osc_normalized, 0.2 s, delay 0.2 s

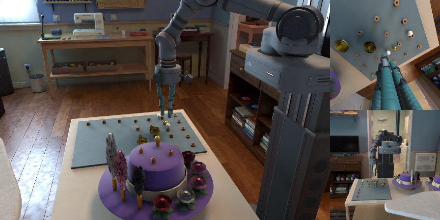R 416 -177 863, 0 1 -100, 14 -99 -1, 28. Camera 652 831 1336, -20 -89 -41, -98 22 0

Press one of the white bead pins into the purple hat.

[-0.004, -0.005, -0.048, 0.000, 0.000, 0.000, 0.57]
